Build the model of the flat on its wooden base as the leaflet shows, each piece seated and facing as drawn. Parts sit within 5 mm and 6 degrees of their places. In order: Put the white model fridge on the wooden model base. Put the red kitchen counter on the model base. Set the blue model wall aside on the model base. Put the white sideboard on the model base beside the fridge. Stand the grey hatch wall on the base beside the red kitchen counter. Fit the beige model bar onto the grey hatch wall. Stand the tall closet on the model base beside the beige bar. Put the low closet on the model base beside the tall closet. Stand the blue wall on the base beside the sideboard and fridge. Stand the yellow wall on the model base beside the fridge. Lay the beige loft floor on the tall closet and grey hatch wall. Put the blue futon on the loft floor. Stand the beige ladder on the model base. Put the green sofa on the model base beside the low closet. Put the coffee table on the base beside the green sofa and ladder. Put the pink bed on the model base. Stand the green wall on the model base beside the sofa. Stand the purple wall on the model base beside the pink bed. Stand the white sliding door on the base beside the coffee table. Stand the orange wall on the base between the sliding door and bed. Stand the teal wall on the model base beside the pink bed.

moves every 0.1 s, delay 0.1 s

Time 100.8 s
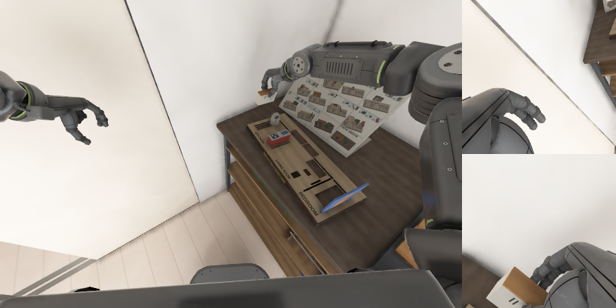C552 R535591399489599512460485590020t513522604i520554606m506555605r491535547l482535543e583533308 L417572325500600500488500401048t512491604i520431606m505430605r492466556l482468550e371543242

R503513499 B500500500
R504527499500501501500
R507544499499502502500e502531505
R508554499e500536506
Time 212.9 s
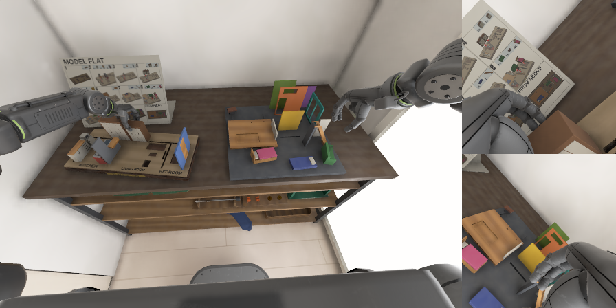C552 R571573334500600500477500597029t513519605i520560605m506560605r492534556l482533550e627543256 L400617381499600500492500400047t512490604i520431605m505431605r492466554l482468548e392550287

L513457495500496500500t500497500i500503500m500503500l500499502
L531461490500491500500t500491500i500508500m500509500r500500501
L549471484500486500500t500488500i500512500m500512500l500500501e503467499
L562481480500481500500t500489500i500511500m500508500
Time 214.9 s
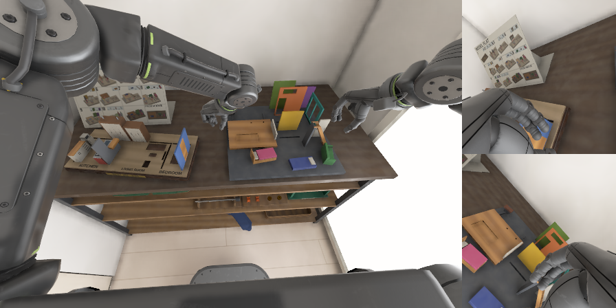C552 R571573334500600500477500597029t513519605i520560605m506560605r492534556l482533550e626543256 L491594355499600500577501437018t513476605i520445605m505446605r492466556l482467550e448517303

hold
L506499496
hold
hold
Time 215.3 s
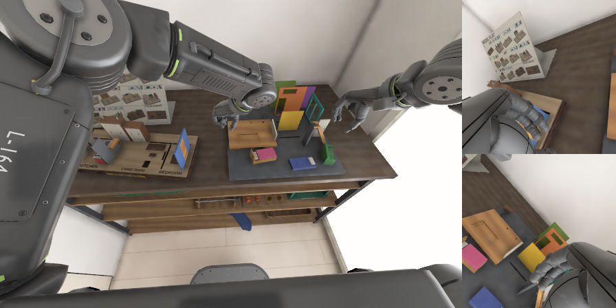C552 R571573334500600500477500597029t513519605i520560605m506560605r492534556l482533550e626543257 L497593353499600500581501442018t513476605i520445605m505446605r492466556l482467550e458516302

hold
hold
hold
L498499499
hold
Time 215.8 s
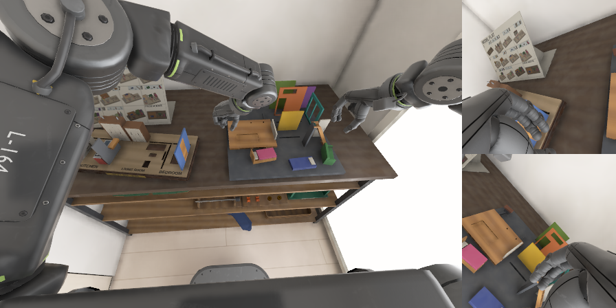C552 R571573334500600500477500597029t513519605i520560605m506560605r492534556l482533550e626543257 L497593353499600500581501441018t513476605i520445605m505446605r492466556l482467550e458516302

hold
L498499499
hold
hold
B501499503
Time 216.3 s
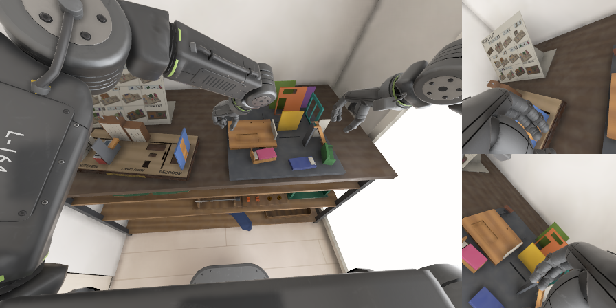C552 R571573334500600500477500597029t513519605i520560605m506560605r492534556l482533550e626543257 L497593353499600500581501441018t513476605i520445605m505446605r492466556l482467550e458516302

B502495513
B505489528
B508483543
B511479555
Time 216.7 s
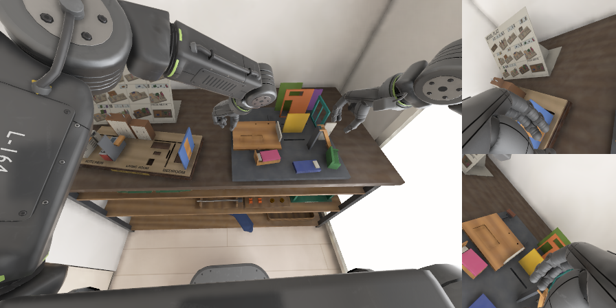C552 R571573335500600500477500597029t513519605i520560605m506560605r492534556l482533550e627543255 L497593353500600500581501441018t513476605i520445605m505446605r492466556l482467550e459516303

B513475564
B515473571
B515472575
B515472575
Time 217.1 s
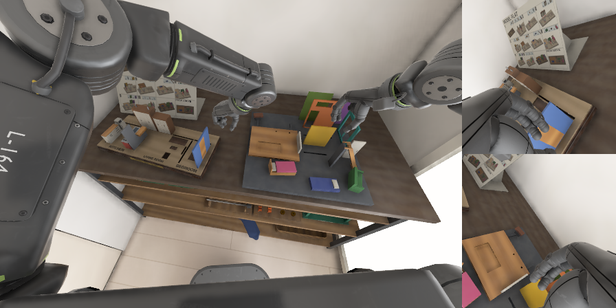C552 R571574334500600500477500597029t513519605i520560605m506560605r492534556l482533550e625543252 L496593353499600500581501441018t513476605i520445605m505446605r492466556l482467550e459516302

B514473571
B513475565
B511479556
B509483544
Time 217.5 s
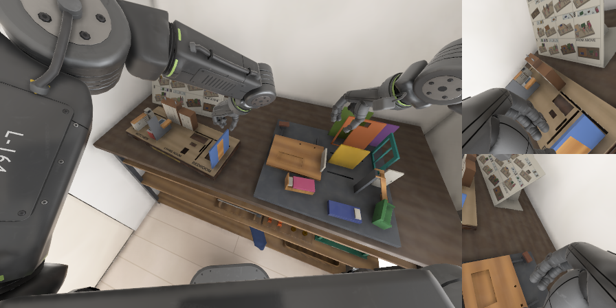C552 R571573334500600500477500597029t513519605i520560605m506560605r492534556l482533550e625543253 L496593353499600500581501441018t513476605i520445605m505446605r492466556l482467550e458516302

B506488530
B503494515
hold
hold
